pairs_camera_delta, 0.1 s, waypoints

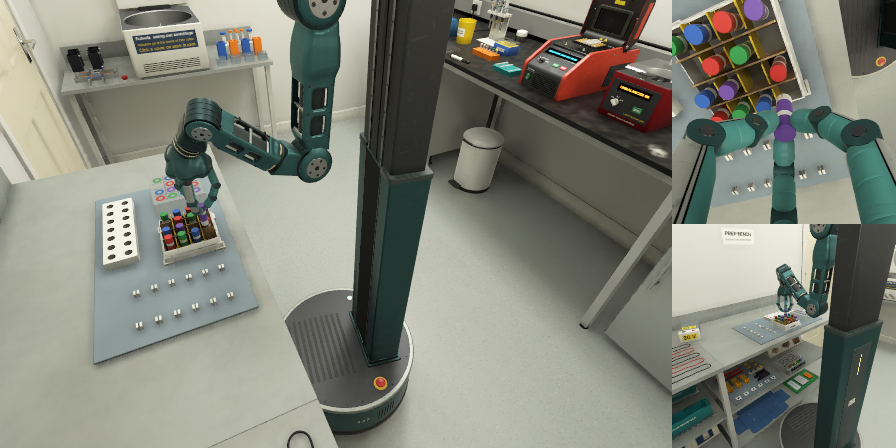R -322 -45 919, -1 75 66, 90 29 -32, 13, tips 0 -14 152, 13 7 152, -13 8 152. Base. Camera 705, 0 -76 -65

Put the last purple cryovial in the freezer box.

position x=+2 y=+1 z=-2 rotation rx=-0.1 ry=+0.3 rz=-0.3 grip=-13 thumb thumb_x=+0 thumb_y=+8 thumb_z=-4 index index_x=-10 index_y=-6 index_z=-6 middle middle_x=+10 middle_y=-6 middle_z=-6 | base forward=+0 left=+0 turn_left=-0.1
